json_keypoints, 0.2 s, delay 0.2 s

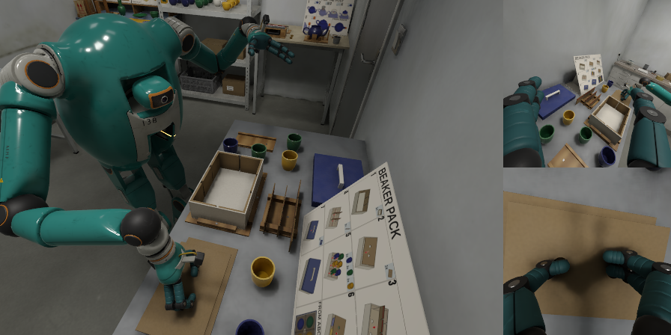R 545 -301 7, 33 10 -94, 50 -86 9, 45, tips 0 -32 129, 12 28 129, -12 33 131. L 366 324 359, 80 -58 -14, -55 -81 20, 126, tips 0 75 145, 12 -74 147, -12 -74 147. Base. Camera 792 -452 645, -39 63 -67, 83 55 3
{"right": {"points": [505.5, -312.9, 120.0, 528.3, -273.2, 4.4, 561.0, -329.5, 9.9], "thumb": [0.0, -31.8, 129.2], "index": [11.5, 28.0, 129.4], "middle": [-11.5, 33.0, 130.8]}, "left": {"points": [270.2, 394.0, 375.4, 325.9, 265.0, 373.8, 406.8, 383.1, 344.2], "thumb": [0.0, 75.1, 145.4], "index": [11.5, -74.1, 146.5], "middle": [-11.5, -74.1, 146.5]}, "base": [0.0, 0.0, 0.000]}

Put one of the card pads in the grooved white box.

{"right": {"points": [504.9, -313.0, 131.4, 531.9, -280.9, 16.4, 556.3, -323.0, 20.8], "thumb": [0.0, -24.8, 127.3], "index": [11.5, 26.2, 129.2], "middle": [-11.5, 24.1, 128.9]}, "left": {"points": [270.4, 393.9, 375.4, 326.1, 264.9, 373.8, 407.0, 383.0, 344.2]}}
